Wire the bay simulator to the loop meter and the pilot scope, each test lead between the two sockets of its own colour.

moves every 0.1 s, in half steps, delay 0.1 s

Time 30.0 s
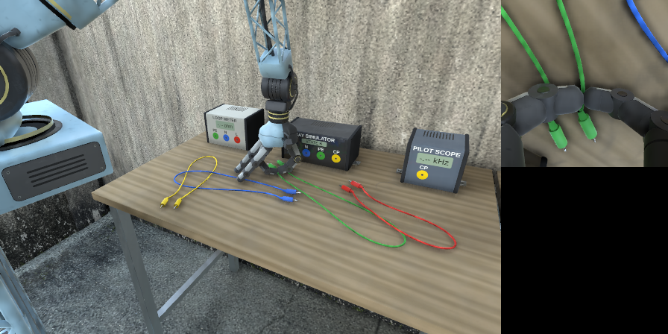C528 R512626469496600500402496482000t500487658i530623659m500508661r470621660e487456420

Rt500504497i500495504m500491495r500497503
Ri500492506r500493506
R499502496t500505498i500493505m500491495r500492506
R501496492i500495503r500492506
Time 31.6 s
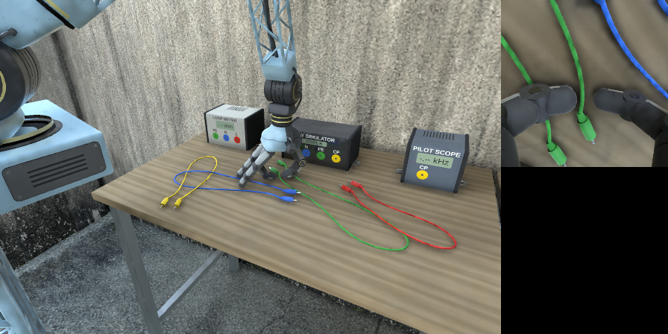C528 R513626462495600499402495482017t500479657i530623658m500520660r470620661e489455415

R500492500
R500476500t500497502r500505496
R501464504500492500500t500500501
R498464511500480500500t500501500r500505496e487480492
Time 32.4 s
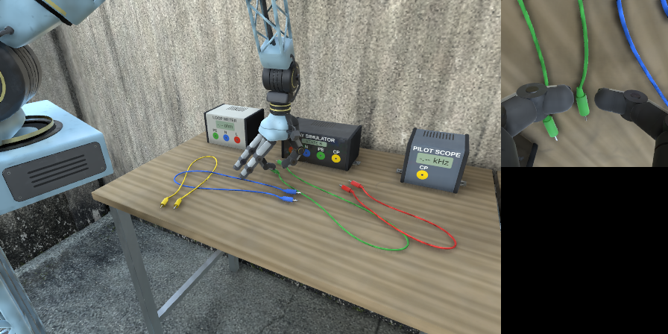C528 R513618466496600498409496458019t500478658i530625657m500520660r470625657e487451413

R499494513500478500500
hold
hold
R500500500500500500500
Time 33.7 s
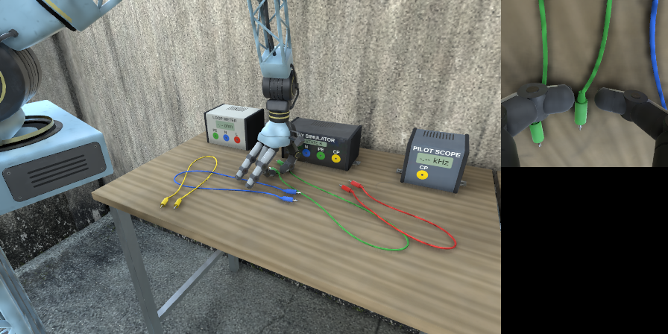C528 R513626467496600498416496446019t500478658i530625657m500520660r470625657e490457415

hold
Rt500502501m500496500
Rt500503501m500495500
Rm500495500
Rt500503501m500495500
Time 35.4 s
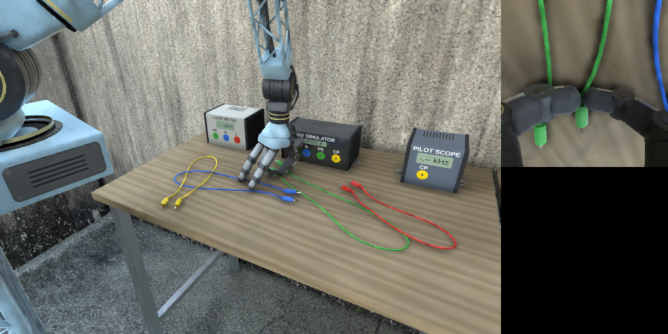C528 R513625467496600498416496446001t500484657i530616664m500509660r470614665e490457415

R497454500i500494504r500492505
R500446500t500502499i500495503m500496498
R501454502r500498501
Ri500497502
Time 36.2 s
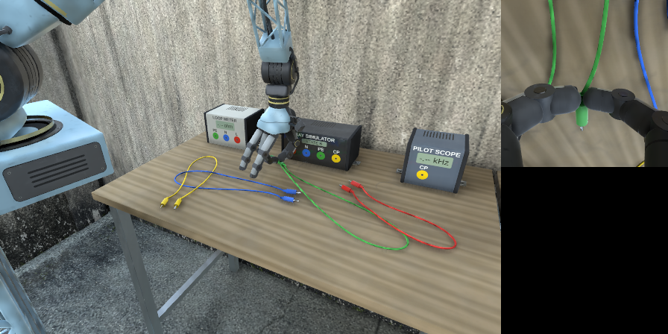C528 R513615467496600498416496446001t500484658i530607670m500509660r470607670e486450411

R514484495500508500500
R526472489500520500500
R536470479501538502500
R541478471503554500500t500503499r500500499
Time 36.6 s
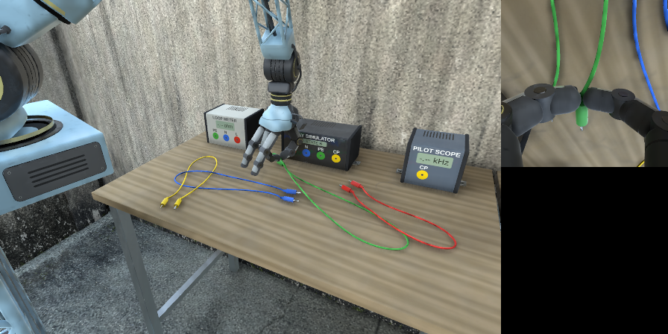C528 R515612466496600498413496451001t500484658i530607670m500509660r470607670e486448409

R540490466504564502500i500499500m500495497r500499500
R536498464504568499500i500498501m500494497r500497501
R534502466504570499500i500498501
R534502468504568499500r500499501
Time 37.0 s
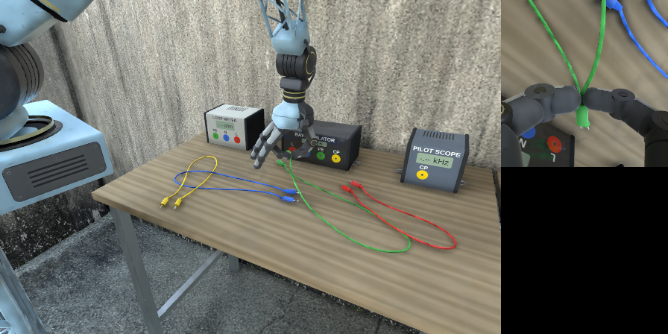C528 R524609459496600503400496497001t500484658i530606671m500509660r470605671e485446404

R535504470504566499500i500501500r500501499e495494503
R536508474503560498500i500502499r500502499e495498511
R535520497503546498500r500503499e505512521
R534530517500530497500i500501499e514528527
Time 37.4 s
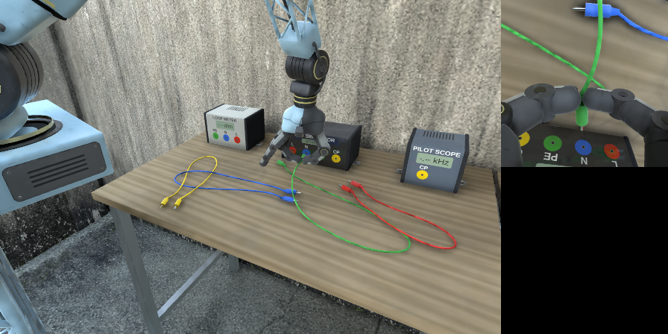C528 R531610454499600507409496541001t500484658i530606671m500509660r470606671e485446405

R530534528e518534529
R520528528e515530524
R509514516502500499500r500501499e508516514
Ri500498501m500495497r500500499
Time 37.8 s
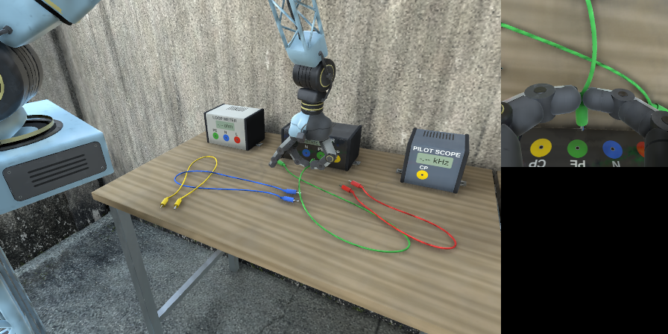C528 R536616459500600507413497549001t500484658i530607670m500509660r470608670e489452410

R500500500i500499501m500496498
Rr500499500
Ri500501499
R503500505
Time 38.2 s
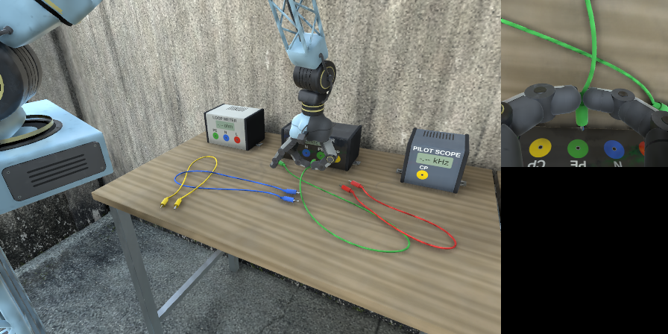C528 R536617459500600507413497549001t500484658i530606671m500509661r470607670e488452410

R509500516
R515500524
R518500529
R517498524
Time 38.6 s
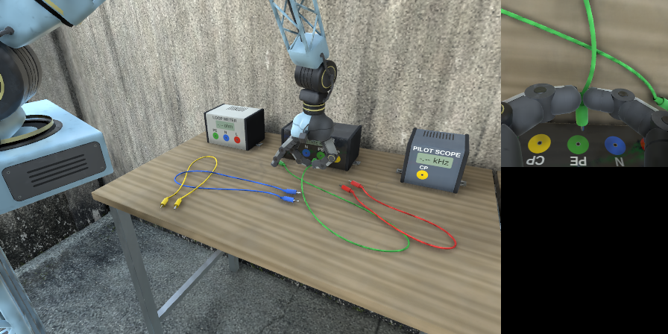C528 R538617462500600508413497549001t500484658i530607670m500509661r470607670e489453411

R516500523
R513502518
R509504513
R505506511
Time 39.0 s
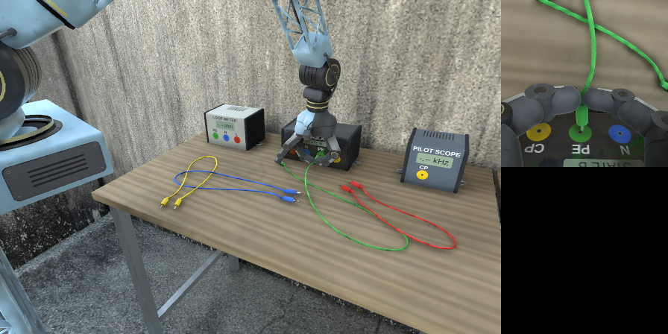C528 R541617467500600507413497549001t500484658i530607670m500509661r470607670e490456414

R504508509
R504508509
R505504507
R502500506500498500500
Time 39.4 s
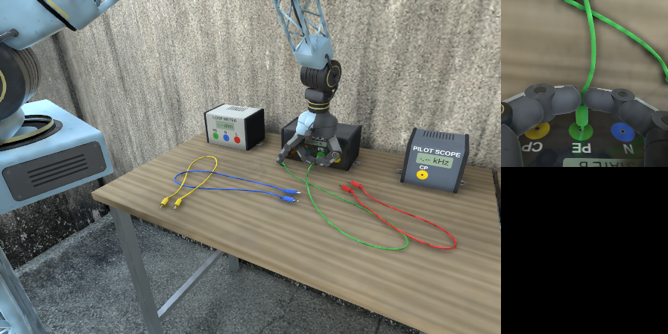C528 R542618469500600507413497549001t500484658i530607670m500509661r470607670e491458415

R501498504500496500500
R498498504500492500500
R500498503502492499500m500495497
R498498504502492499500i500498501m500494497r500498501
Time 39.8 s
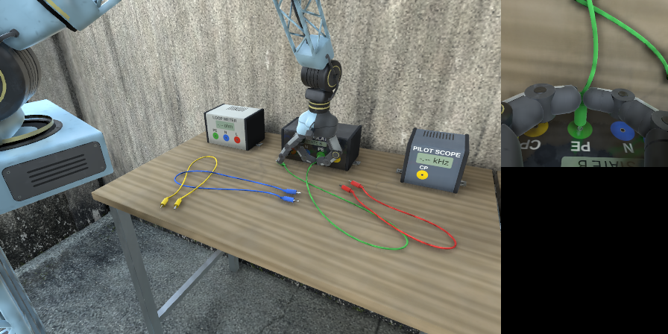C528 R543618469500600507411497546001t500484658i530607670m500509661r470607670e491458415

R498498504500492500500i500497502r500497502
R499498506t500504498
Ri500499501r500499501
Ri500501500r500501500
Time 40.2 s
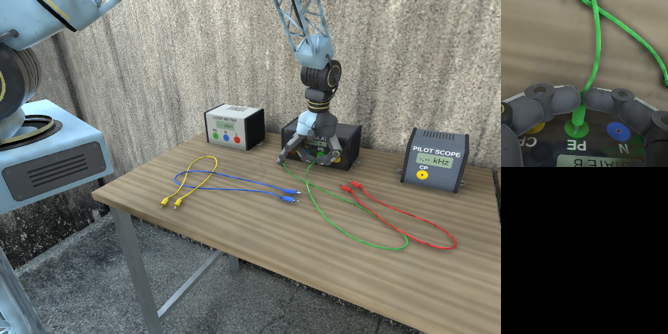C528 R542618470500600507409497542001t500484658i530605671m500509661r470604671e491459414

Ri500502499r500502499
Rr500502499
Ri500503498r500503498
R500498507i500506496r500506496
R500496510i500508495r500508495
R502496513i500507495r500507495
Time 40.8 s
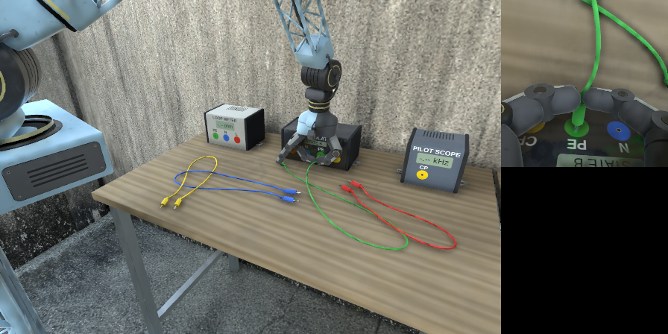C528 R543618470500600508409497542001t500484658i530610668m500509661r470610668e491459414

R501496512i500505496r500505496
R504496512r500503497
R506496515i500502498r500503498
R507498517
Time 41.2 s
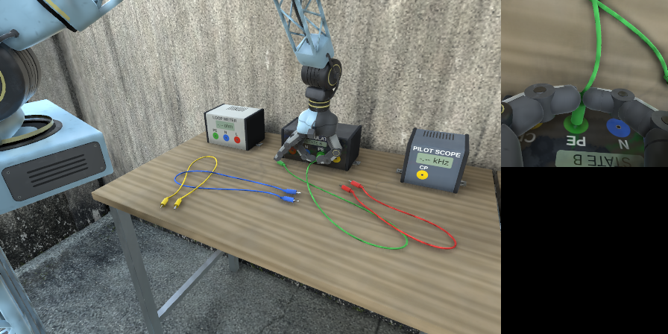C528 R543618471499600507409496542001t500484658i530616664m500509661r470616664e491459415

R506498518
R504498516
R506496518
Ri500501500
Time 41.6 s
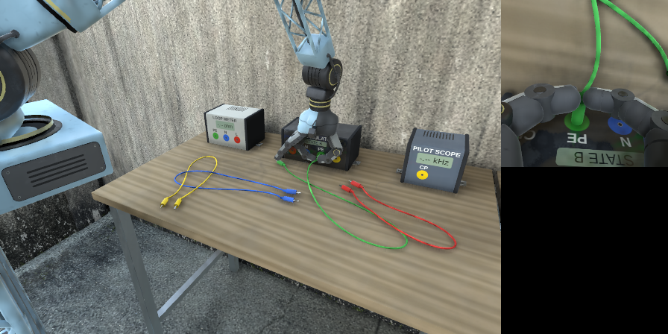C528 R544618472499600507410496542002t500484659i530617663m500509661r470618663e492460416

R505498514502498499500m500493496
Rt500506497i500499501m500492495r500499501
Rm500491495r500498501
R502498513i500498502r500498502
R501498512t500507496i500498502m500490494r500497502
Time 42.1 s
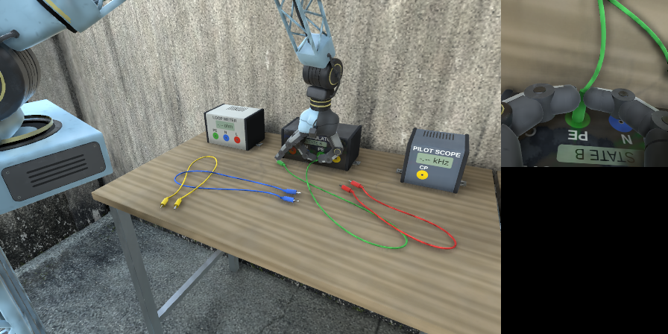C528 R544618472500600508409497542002t500484659i530616664m500509661r470617663e492460415

R499500506i500497502m500489493r500496503
R498500504t500508496i500499500m500488493r500497502
R497500500i500498501r500495503
Rt500509495i500493505m500487492r500494504
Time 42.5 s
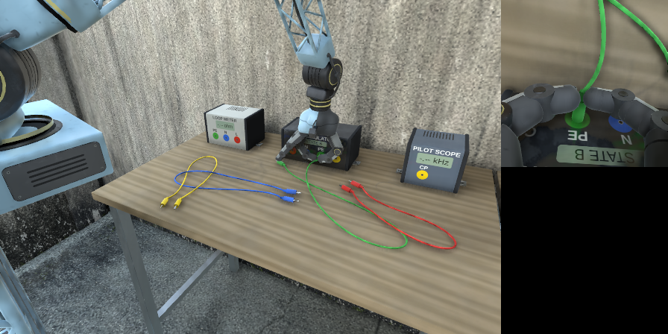C528 R544618472500600508409497542002t500484659i530614666m500509661r470613666e492460415

R496500501i500492505r500492505
R497498502t500508496i500492505m500488493r500492505
R499498506i500492504m500489493r500492504
R501500504t500507496i500497502m500491494r500497502
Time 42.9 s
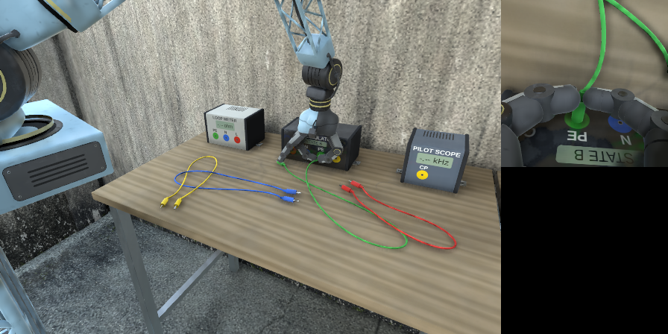C528 R544618472500600508409497542002t500484659i530606670m500509661r470605671e492459415

Rt500502498i500508495m500499497r500509494
Rt500497499i500516489m500508499r500518488
R500500503t500495500i500516489m500510499r500521485
Rt500494500i500513490m500510500r500514490
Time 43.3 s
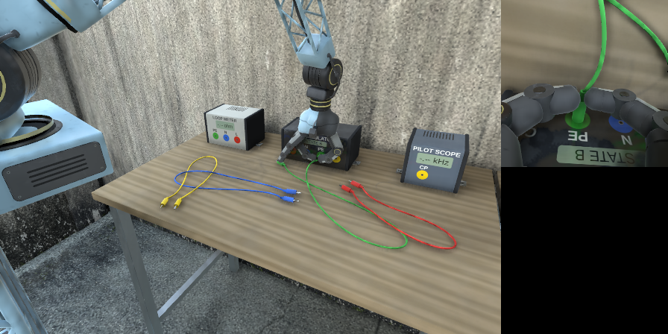C528 R544618472500600508409497542004t500483658i530611668m500511660r470610668e492460415

Rt500495500i500508493m500505500r500507494
Rt500498500
R499498498
R497484492
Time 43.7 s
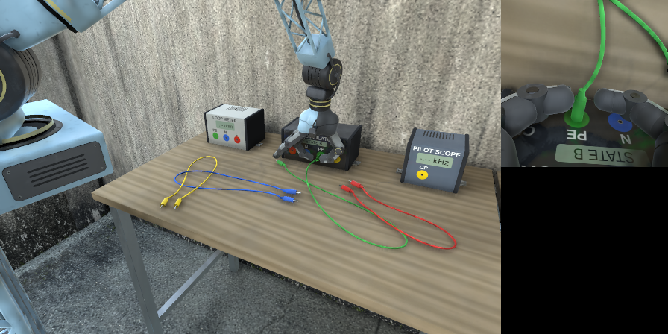C528 R544618473500600508409497542018t500478658i530624658m500519660r470624658e492460415

R495468486t500501500
R487450475
R474444474498502501500
R447456494497506502500
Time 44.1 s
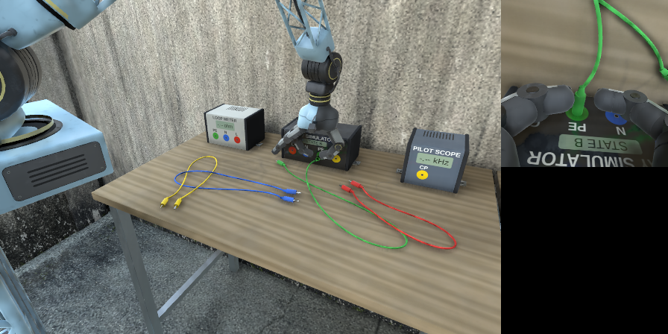C528 R543612470500600508409497542018t500478658i530624657m500519660r470625657e490455413

R423478526495510503500
R407500549493512505500
R409510555493512505500
R418526551493510505500e467504568
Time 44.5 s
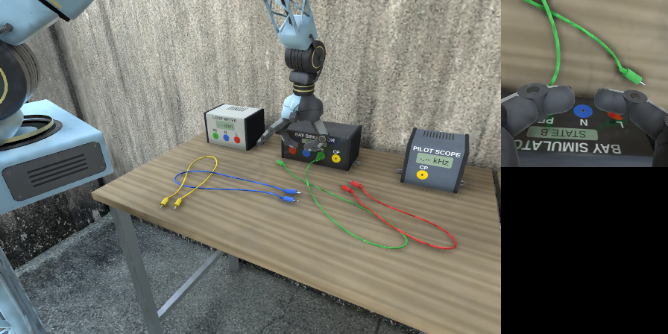C528 R527607475499600505412496548018t500478658i530624657m500519660r470625657e480446420

R433538541495508503500e480516561
R460546526e497526544
R486544508500502503500e510528525
R500528497e511520509
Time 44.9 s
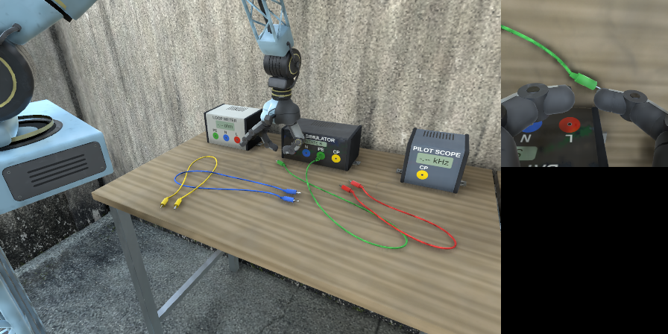C528 R515614481497600502415496552018t500478658i530625657m500519660r470625657e477449429

Re506508501
R498500501
hold
hold
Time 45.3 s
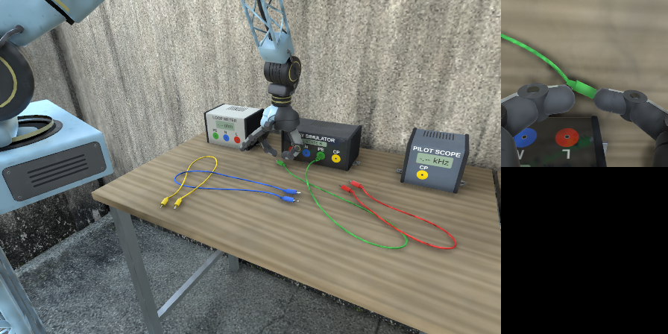C528 R515617481496600502415495552018t500478658i530625657m500519660r470625657e479452430

R504502495500484500500
R506502491500466500500t500502499i500498502m500497499r500497502
R511506485500448500500t500501500i500500501m500499500r500501500
R515508480500436500500m500499500r500501500
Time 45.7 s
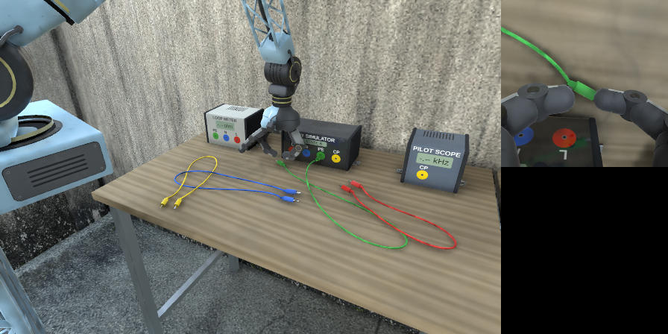C528 R516618481496600502410495543017t500479658i530624657m500519660r470624658e480452428

R515508480500428500500t500503499i500496503m500496499r500497503
R514508478500428500500t500501500i500499500m500499500r500499500
R513512481500438500500i500501499m500501501r500501499
R510514486500454500500m500502501
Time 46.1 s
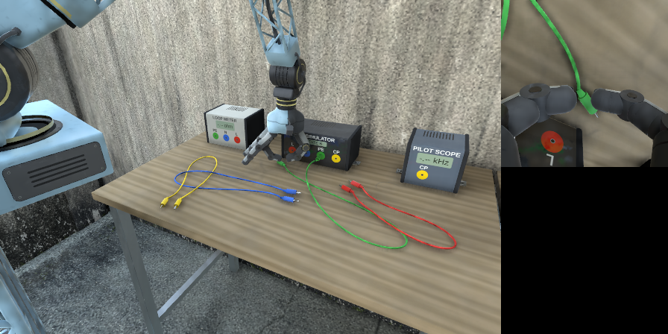C528 R519619476495600500400495497012t500481657i530621659m500516659r470620661e486455421

R507522493500474500500
R502528499500488500500
R500532500
R500526500t500502500m500498500r500502498
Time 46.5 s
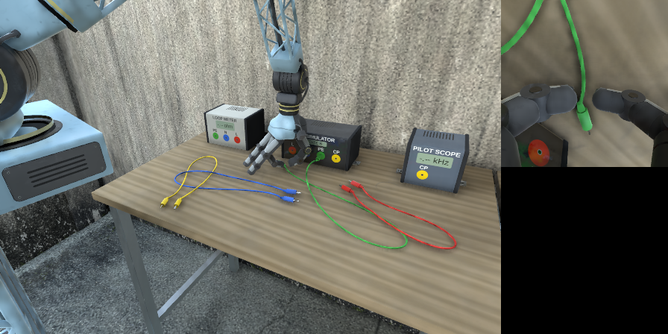C528 R520624475495600499404495473014t500480658i530625657m500518660r470623659e491460419

R499516498t500505500m500495500
Rt500504501
Rt500503501m500495500
Rt500502501m500495500
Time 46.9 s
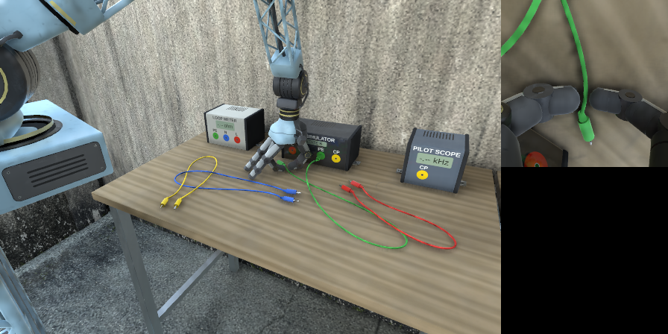C528 R520626474496600499404496474006t500484657i530625657m500514660r470622659e491461420

Rt500502501m500495500
R497506500500500500500t500503501m500495500
Rt500503501m500495500
Rt500503501m500495500
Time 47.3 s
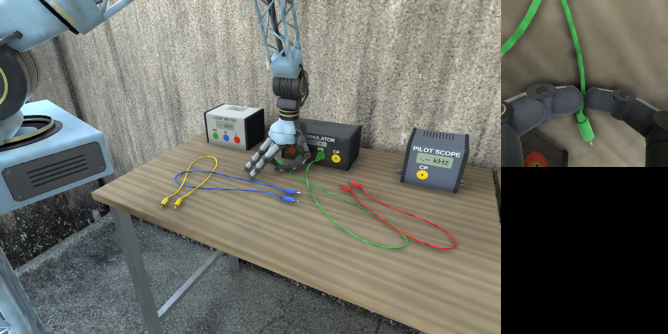C528 R521626475496600499404496474000t500486657i530625657m500509660r470622659e491461420

Rt500499501m500499500
Rt500501500i500499501m500496498r500501499
Rt500503498i500493506m500493496r500498501
R499506498t500504498m500491495r500494505
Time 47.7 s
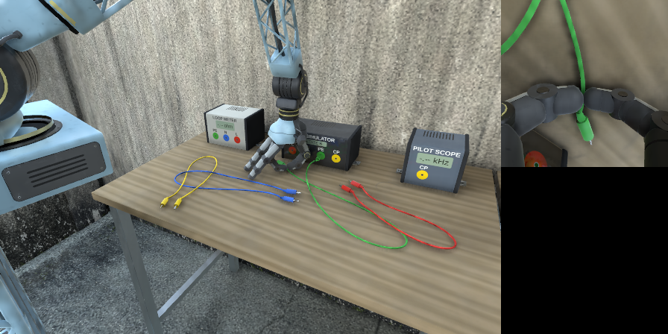C528 R520626474496600499404496474000t500487657i530624657m500508660r470622659e491461420

R500500490i500492506r500492506
R505492479i500492506m500492496r500494505
R510492463i500492506r500495504
R513496453i500492505r500497502
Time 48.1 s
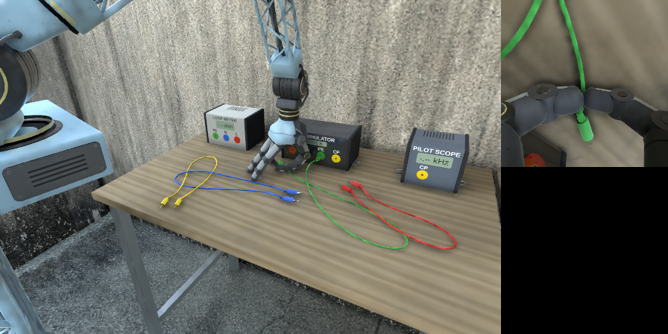C528 R520626473496600499404495474000t500487657i530616664m500508660r470612667e491461418

R512504455i500492505r500497502
R510506466r500501499
R506508478t500501499i500499501m500497497
Rt500495500i500508494m500505499r500509493
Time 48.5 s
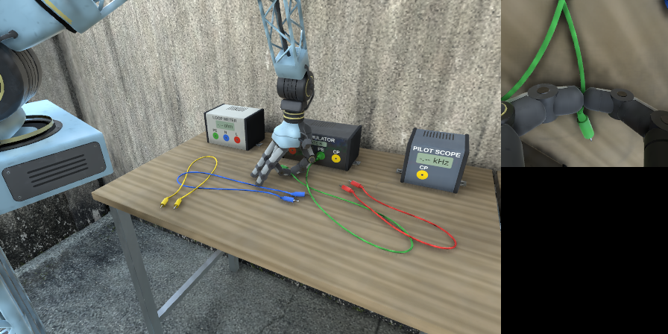C528 R523625464495600499404494474000t500487657i530610668m500508660r470608670e493460412

Rt500492501i500513490m500511500r500514489
Rt500492501i500513489m500512500r500513490
Rt500492501m500508501r500511491
R501500502t500493502i500503497r500506495
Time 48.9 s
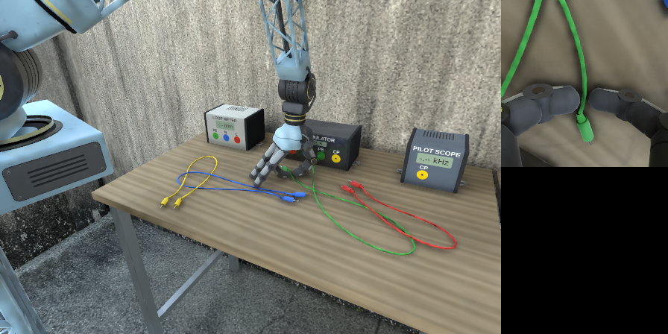C528 R523626463495600499404495474013t500482657i530623658m500518660r470619662e493459412

Rt500494502r500505495
R501496502t500495502
R501480502
R501464504500496500500r500505496
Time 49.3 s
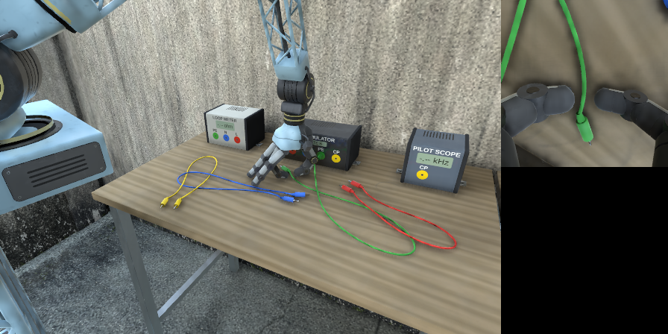C528 R523626463496600499404496474019t500478657i530625656m500520660r470621660e492459412

R497458517500480500500t500498501
R493466527500462500500t500500501r500504496
R494478529500458500500t500503500r500501499
R495486523500466500500t500503499
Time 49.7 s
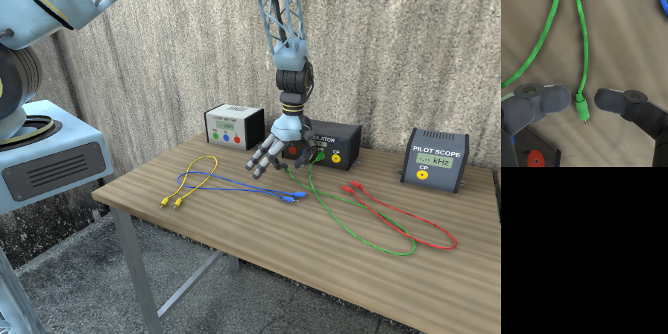C528 R522619467496600498410496458021t500475659i530625656m500520660r470625657e491455410

R497492512500480500500t500503499
hold
hold
R500500500
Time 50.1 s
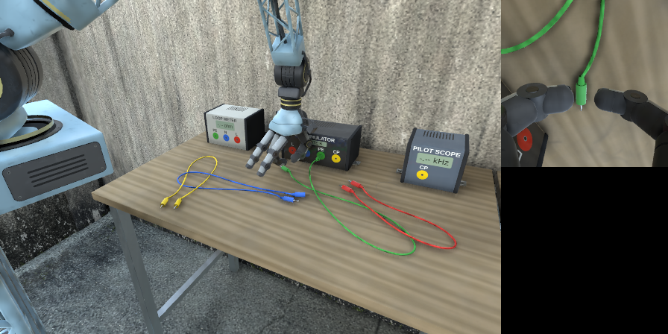C528 R522617469497600498415496447019t500478658i530625656m500520660r470625656e491455410

hold
R500510500
R502528499500496500500
R500540497
R500538497498496501500
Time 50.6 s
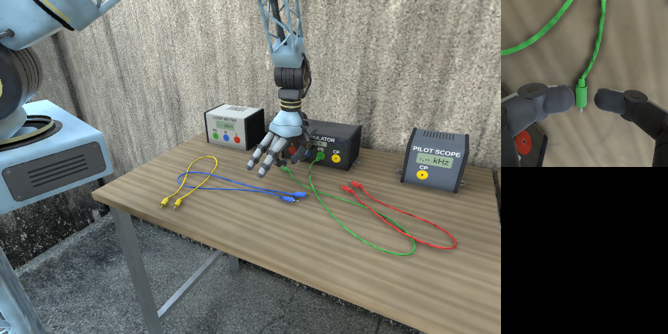C528 R522619469497600498416496446018t500478658i530625656m500520660r470625656e492457411

R500528500500498500500
R500524500e505516514
R500518500
hold
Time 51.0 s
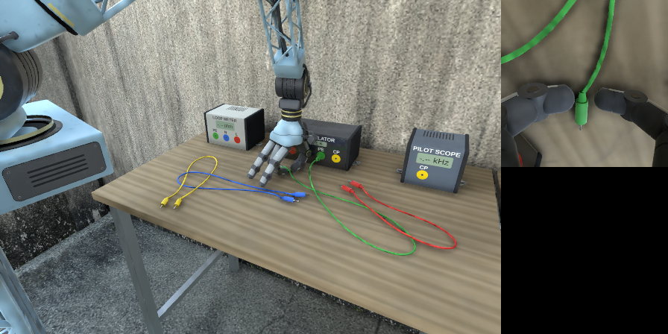C528 R522626469496600497417496445018t500478658i530625656m500520660r470625657e494462413

hold
Rm500498500
Rt500503501m500495500
hold
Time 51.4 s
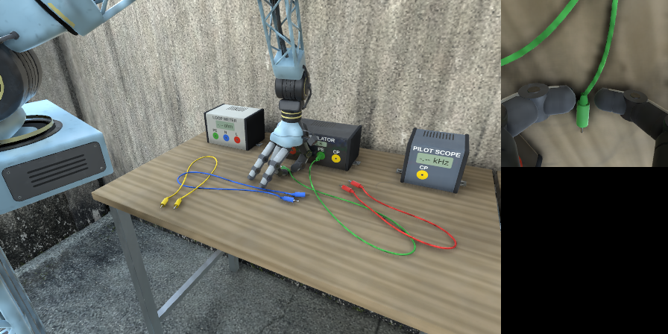C528 R522626469497600498417496445016t500479657i530625656m500519660r470625657e494462413

R498506497m500495500
Rt500503501m500495500
Rm500495500
Rt500503501m500495500
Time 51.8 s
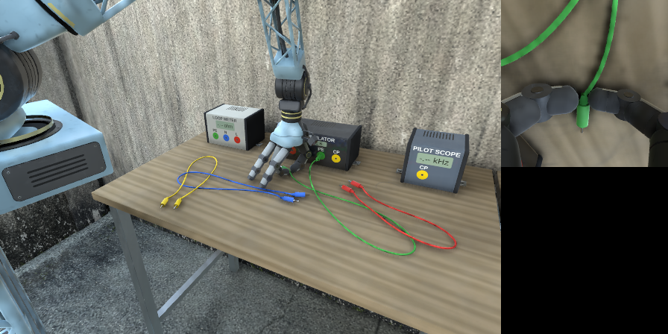C528 R522626469497600498417496445006t500483657i530625656m500512660r470625657e494462413

Rt500503501m500495500
Rt500500501m500499500
Rt500501500i500499501m500497499r500498501
R497508500t500502499i500497503m500494497r500494505
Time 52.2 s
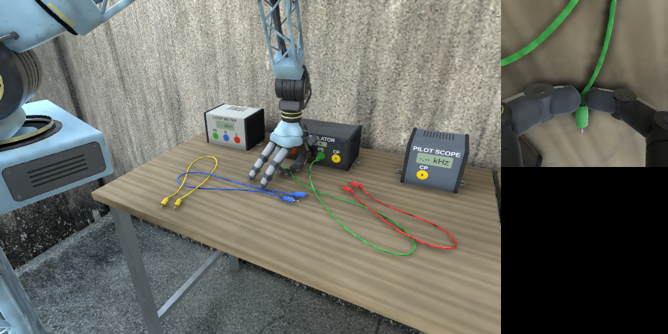C528 R522626469497600498417496445003t500484657i530625656m500510660r470624657e494462413

Rt500504499i500494505m500492496r500493506
R497504500i500492506r500492506
R497496500i500492506r500492506
R499488498i500492506r500492506
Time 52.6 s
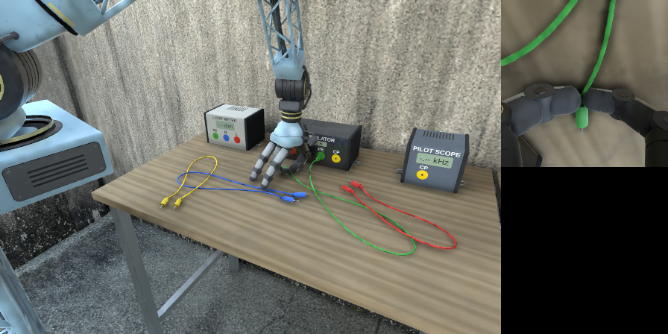C528 R522626469497600498417496445001t500484657i530619661m500509659r470615664e494462413

R499472498i500492506r500492505
R500460500t500503499i500492505m500496498r500492505
R500450500t500502500i500493505m500497499r500492505
R500448500r500495503
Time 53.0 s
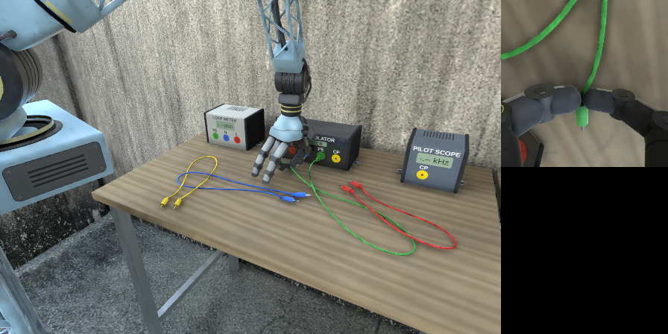C528 R522621469497600498417496445001t500484657i530610667m500509660r470607670e492458412

R500464500t500502499i500497503r500499501
Ri500498501m500496498r500502499
hold
hold
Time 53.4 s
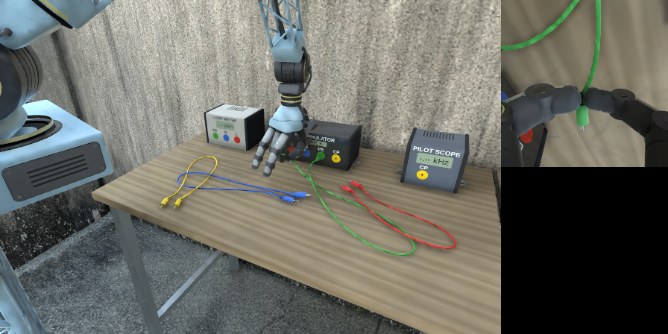C528 R522615469497600498417496445001t500484658i530606671m500509660r470605671e490454409

Ri500502499r500502499
R492490503500504500500
R479474512500514500500
R456464524500524500500
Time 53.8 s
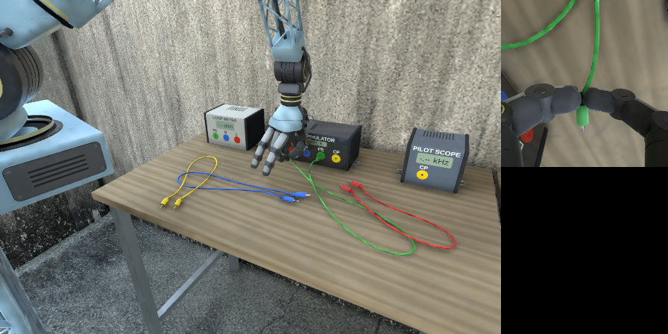C528 R521614469496600498416496446001t500484658i530607670m500509660r470607670e490454409

R428470537501532502500
R408484544501538502500t500503498i500498501m500495497r500498501
R397494549501540502500i500496502
R393500550503540500500r500498501
